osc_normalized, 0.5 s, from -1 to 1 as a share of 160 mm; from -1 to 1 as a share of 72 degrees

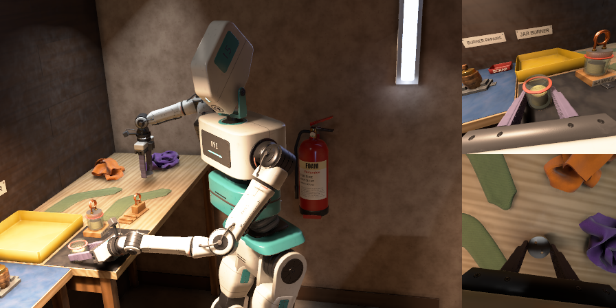R 153 -710 51, 1 -5 -100, -71 -71 3, 58. L 625 -174 22, 55 -78 -31, -82 -57 0, 61. Base. Camera 954 1556 921, -46 -83 -32, -86 50 -6

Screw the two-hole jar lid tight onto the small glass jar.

[0.418, 0.459, 0.316, -0.241, -0.005, 0.476, 0.15, 0.000, 0.000, 0.000, 0.000, 0.000, 0.000, 0.12, 0.000, 0.000, 0.000]
